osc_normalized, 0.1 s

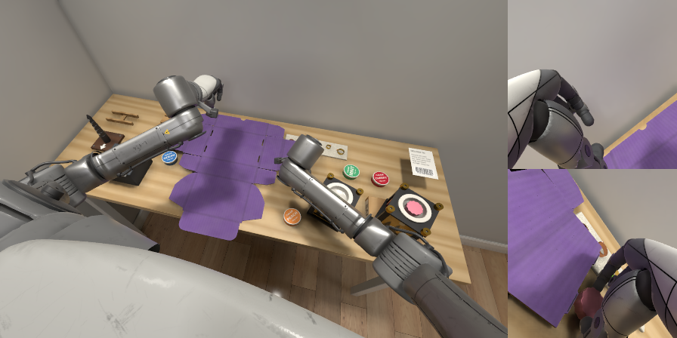R 650 51 812, 8 -27 -96, 96 27 0, 21, tips 15 25 122, 17 76 124, 7 48 68, -11 46 61. L 616 382 994, 31 8 -95, -95 -7 -31, 14, tips 16 -29 122, 18 -72 124, 6 -47 80, -11 -44 71. Base. Head 24 56. Camera 120 32 1510, 51 22 -83, 40 -92 0

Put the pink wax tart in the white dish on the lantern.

[0.008, -0.044, -0.004, 0.000, 0.000, 0.000, 0.89, 0.000, 0.000, 0.000, 0.000, 0.000, 0.000, 0.000, 0.000, 0.000, 0.000, 0.000, 0.000, -0.002, -0.004, -0.001, 0.000, 0.000, 0.000, 0.74, 0.000, 0.000, 0.000, 0.000, 0.000, 0.000, 0.000, 0.000, 0.000, 0.000, 0.000, 0.000, 0.000, 0.000, 0.000, 0.000, 0.000]
